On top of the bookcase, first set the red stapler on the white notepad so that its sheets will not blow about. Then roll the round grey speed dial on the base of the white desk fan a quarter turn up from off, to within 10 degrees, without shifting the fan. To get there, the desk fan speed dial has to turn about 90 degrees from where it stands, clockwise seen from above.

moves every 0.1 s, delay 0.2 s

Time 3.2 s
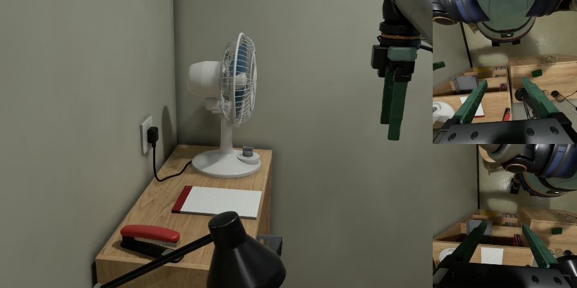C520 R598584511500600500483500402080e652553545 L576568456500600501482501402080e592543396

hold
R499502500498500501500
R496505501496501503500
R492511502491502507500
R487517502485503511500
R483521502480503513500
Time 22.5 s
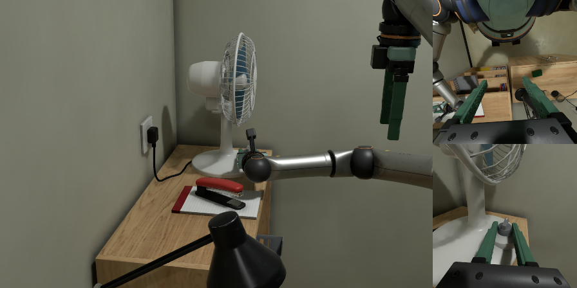C520 R525633605495516599600500505031e599622555 L576568456500600501482501402080e592543396

hold
R500500500
hold
hold
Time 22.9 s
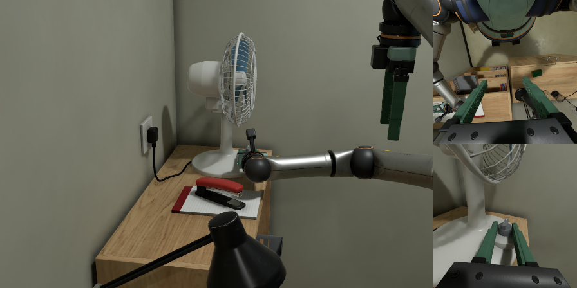C520 R525633605495516599600500505031e599622555 L576568456500600501482501402080e592543396

hold
R500500500500500500513
hold
hold
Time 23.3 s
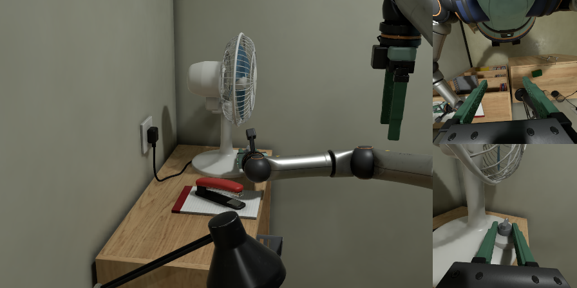C520 R525633605495516599600500505031e599622555 L576568456500600501482501402080e592543396

hold
hold
hold
R500500499500500500505
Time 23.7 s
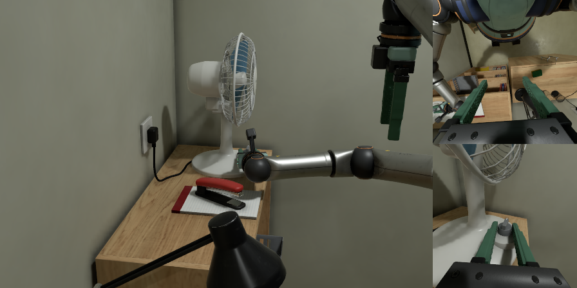C520 R525633605495516599600500506036e599622555 L576568456500600501482501402080e592543396

R500499495499498500500
R500498489499496499504
R501496484498493499500
R501494479498489500506
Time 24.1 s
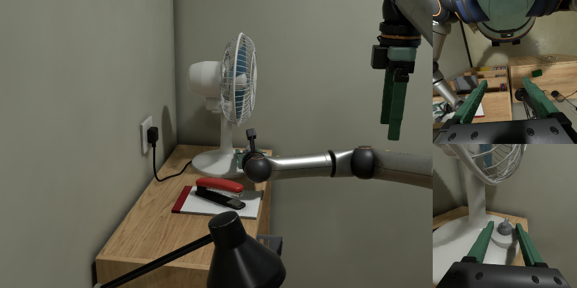C520 R525633604493517598600500507049e599622556 L576568456500600501482501402080e592543396

R502491475498486500500
R501491472498483500505
R500489470499481500500
R499488470500481500504
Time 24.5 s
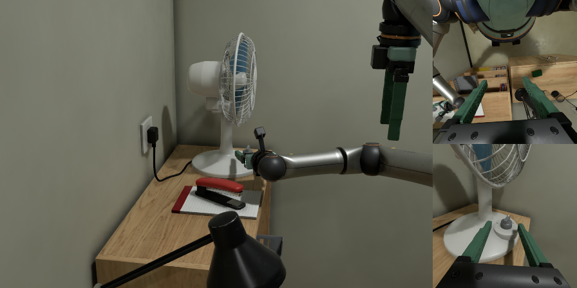C520 R525630595478519596597500522059e606621560 L576568456500600501482501402080e592543396

R499487472501482501500
R499489476501483501500
R500492482501488501500
R500495489501493500500
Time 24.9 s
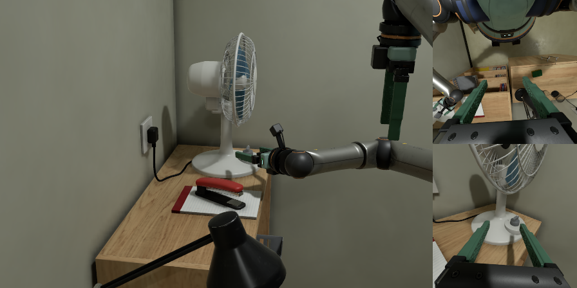C520 R525625582452519586587500549068e616619565 L576568456500600501482501402080e592543396

R500497495500496500500
R500499499500499500503
hold
hold
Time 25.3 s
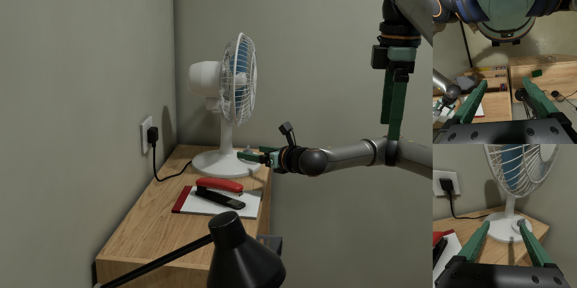C520 R525622576441518579580500560068e621618567 L576568456500600501482501402080e592543396

hold
hold
hold
hold
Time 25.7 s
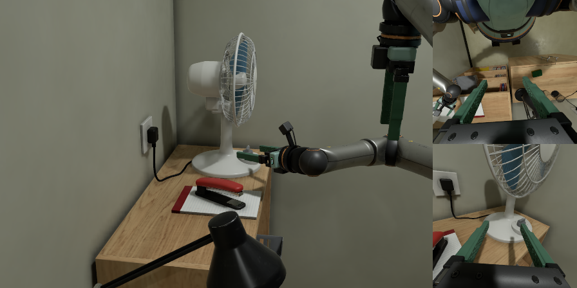C520 R525622576441518579580500560071e621618567 L576568456500600501482501402080e592543396

hold
R500500501
hold
hold
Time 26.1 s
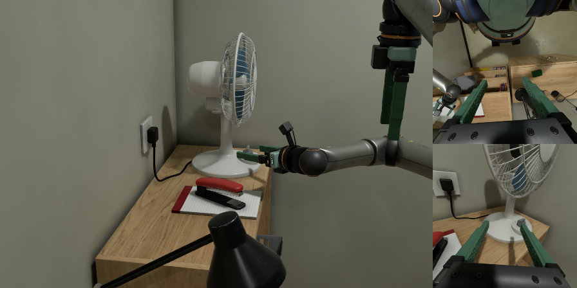C520 R525622577441518579580500560071e621618567 L576568456500600501482501402080e592543396

hold
hold
hold
hold
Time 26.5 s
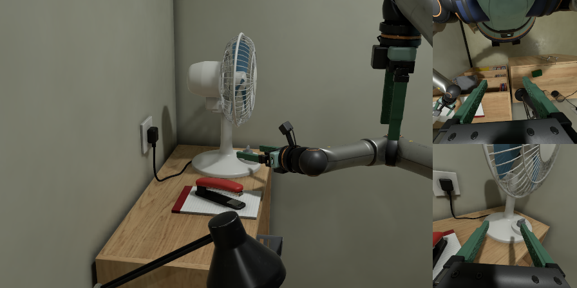C520 R525622577441518579580500560071e621618567 L576568456500600501482501402080e592543396

hold
hold
hold
hold
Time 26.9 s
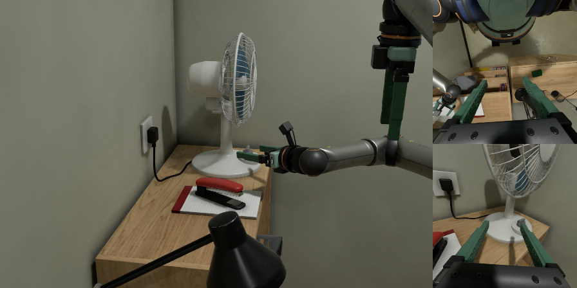C520 R525622577441518579580500560071e621618567 L576568456500600501482501402080e592543396

hold
hold
hold
hold
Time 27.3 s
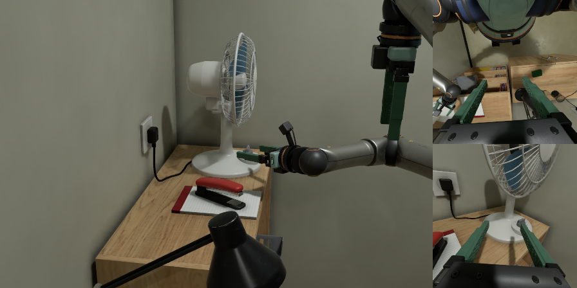C520 R525622577441518579580500560071e621618567 L576568456500600501482501402080e592543396

hold
hold
hold
hold
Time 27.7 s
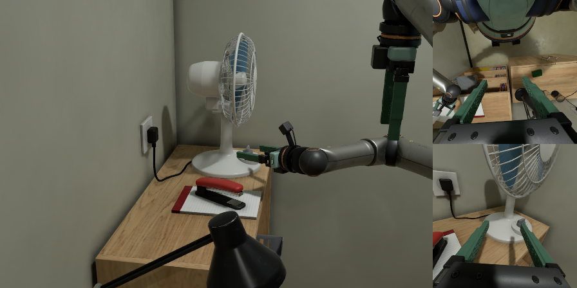C520 R525622577441518579580500560071e621618567 L576568456500600501482501402080e592543396

hold
hold
hold
hold
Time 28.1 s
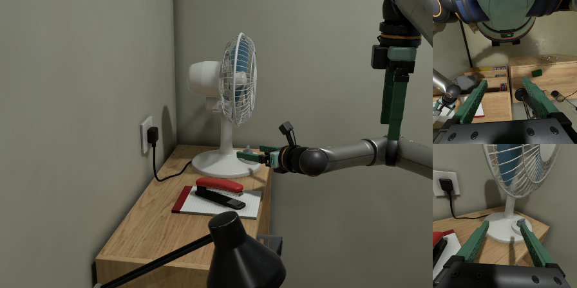C520 R525622577441518579580500560071e621618567 L576568456500600501482501402080e592543396

hold
hold
hold
hold
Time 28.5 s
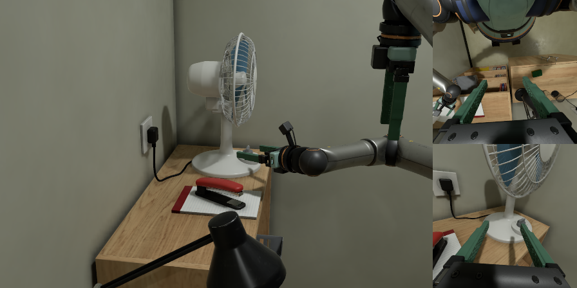C520 R525622577441518579580500560071e621618567 L576568456500600501482501402080e592543396

hold
hold
hold
hold
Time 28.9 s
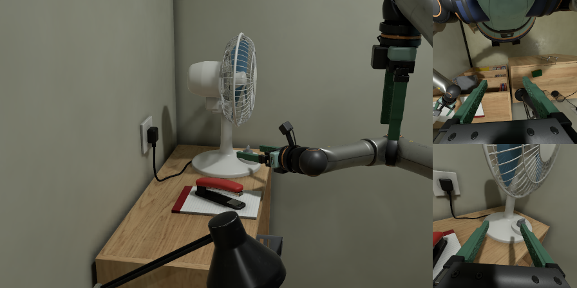C520 R525622577441518579580500560071e621618567 L576568456500600501482501402080e592543396

done
